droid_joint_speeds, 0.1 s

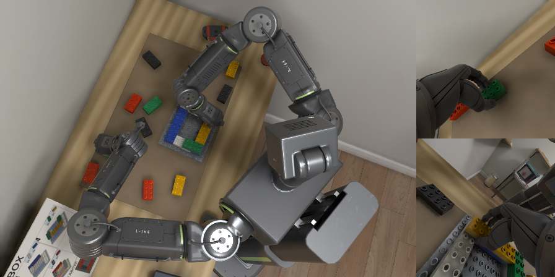R joints 110 17 -131 109 133 -75 -134, 334 -96 48, 0 0 -100, -94 -34 1, 25, tips 13 19 104, 22 56 105, 4 56 103, -9 36 47, -19 35 43. L joints 97 45 -120 116 45 -73 109, 512 199 29, 0 0 -100, -91 -41 0, 27, tips 12 -18 104, 20 -58 105, 5 -58 105, -8 -34 48, -18 -35 43. Torso joints 656. Base. Camera 137 322 1346, 12 -27 -96, -73 -67 10

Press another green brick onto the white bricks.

[0.10, 0.04, 0.08, 0.05, 0.07, -0.09, 0.03, 0.88, -0.021, -0.153, 0.106, 0.016, 0.087, 0.039, -0.003, 0.074, 0.038, 0.000, 0.000, 0.000, 0.000, 0.000, 0.000, 0.00, 0.00, 0.00, 0.01, 0.00, 0.00, 0.00, 0.85, 0.000, 0.000, 0.000, 0.000, 0.000, 0.000, 0.000, 0.000, 0.000, 0.001, -0.008, -0.009, 0.000, 0.000, 0.000, 0.000, 0.000, 0.000, 0.00]
